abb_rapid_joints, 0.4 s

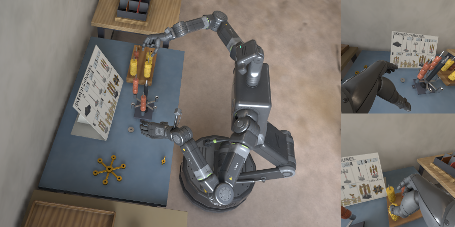R joints 97 64 -74 112 61 -64 97, 586 -244 224, 32 53 -78, 85 -53 0, 32, tips 15 14 124, 15 79 126, 7 44 74, -10 40 66, -22 40 58. L joints 49 68 -20 125 76 -63 71, 484 219 216, 12 -69 -72, -99 -17 0, 96, tips 15 12 123, 21 -106 124, 4 -106 125, -13 -107 122, -28 -104 102. Torso joints 185. Base. Camera 463 1163 1626, -3 -58 -81, -99 -11 11
T_ROB_R: MoveAbsJ [96.9,64.0,-73.7,112.0,60.5,-64.5,97.4], vmax, fine, tool0;
T_ROB_R: g_MoveTo 32.0;
T_ROB_R: Set_thumb [14.9,14.5,124.2];
T_ROB_R: Set_index [15.0,79.1,125.7];
T_ROB_R: Set_middle [6.6,43.9,73.8];
T_ROB_R: Set_ring [-9.9,40.1,65.5];
T_ROB_R: Set_little [-21.8,39.7,58.2];
T_ROB_L: MoveAbsJ [48.8,68.1,-20.3,125.1,76.1,-63.1,71.1], vmax, fine, tool0;
T_ROB_L: g_MoveTo 96.0;
T_ROB_L: Set_thumb [15.0,12.0,123.1];
T_ROB_L: Set_index [21.1,-105.7,124.2];
T_ROB_L: Set_middle [4.0,-106.2,125.3];
T_ROB_L: Set_ring [-12.6,-106.9,121.5];
T_ROB_L: Set_little [-28.1,-104.4,102.2];
Set_torso [185.2];
Set_base [0.0,0.0,0.0];

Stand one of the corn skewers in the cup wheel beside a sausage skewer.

T_ROB_R: MoveAbsJ [90.3,70.2,-75.3,115.0,51.6,-62.2,104.6], vmax, fine, tool0;
T_ROB_R: g_MoveTo 32.1;
T_ROB_R: Set_thumb [14.7,14.6,124.3];
T_ROB_R: Set_middle [6.6,43.9,73.9];
T_ROB_R: Set_ring [-9.9,40.2,65.3];
T_ROB_R: Set_little [-21.4,38.7,59.5];
T_ROB_L: MoveAbsJ [48.9,68.0,-20.3,125.0,76.0,-63.1,71.0], vmax, fine, tool0;
Set_base [0.1,0.0,0.0];
